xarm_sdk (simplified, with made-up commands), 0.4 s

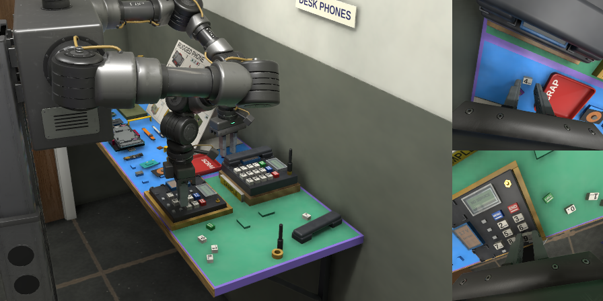R 304 -76 67, 0 0 -100, 1 -100 0, 19. L 518 205 41, 0 0 -100, -94 -34 0, 28. Base. Camera 27 -1367 881, 26 85 -45, 96 -30 0
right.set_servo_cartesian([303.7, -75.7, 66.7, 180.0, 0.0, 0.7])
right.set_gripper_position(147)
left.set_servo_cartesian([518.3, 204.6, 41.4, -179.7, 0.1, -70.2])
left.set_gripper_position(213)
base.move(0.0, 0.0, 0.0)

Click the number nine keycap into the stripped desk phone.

right.set_servo_cartesian([298.7, -72.6, 60.4, 180.0, -0.1, 10.8])
right.set_gripper_position(0)
left.set_servo_cartesian([518.5, 204.2, 41.5, -179.7, 0.1, -70.2])
